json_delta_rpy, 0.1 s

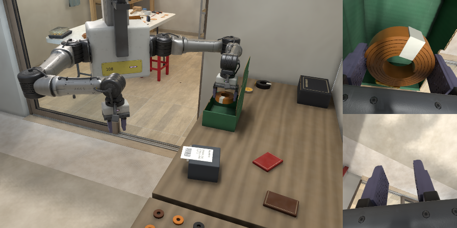R 559 -118 133, 1 0 -100, 1 -100 0, 40. L 408 433 121, 0 0 -100, -63 -77 0, 87. Base. Camera 1532 -258 739, -82 30 -49, 33 94 3

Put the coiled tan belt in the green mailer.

{"left": {"position": {"x": -0.2, "y": 0.0, "z": -13.0}, "grip": 0.87}}
